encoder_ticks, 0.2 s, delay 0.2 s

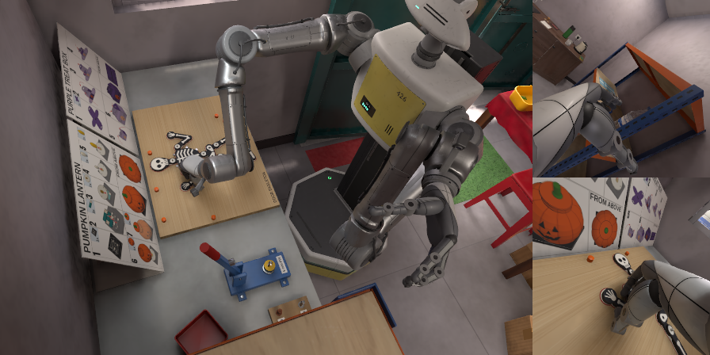R joints 92 33 -113 91 76 -86 155, 693 -182 29, 1 -4 -100, 26 -96 4, 13, tips 16 31 122, 18 72 124, 7 47 80, -11 43 71. L joints 63 20 11 136 -23 -116 92, 555 379 574, 99 -14 -3, -14 -99 8, 104, tips 9 10 133, 25 -112 135, 7 -113 135, -11 -113 131. Torso joints 690. Base. Camera 899 434 1108, -34 -40 -85, -85 51 11
3089,2418,762,3078,2917,1073,3807,13,16,31,122,18,72,124,7,47,80,-11,43,71,2766,2272,2171,3595,1781,728,3100,104,9,10,133,25,-112,135,7,-113,135,-11,-113,131,690,0,0,2048

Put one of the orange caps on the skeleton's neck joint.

3119,2454,754,3113,2910,1085,3773,12,16,31,122,18,71,124,7,47,80,-11,43,71,2765,2271,2171,3595,1781,728,3100,104,9,10,133,25,-112,135,7,-113,135,-11,-113,131,691,0,0,2048
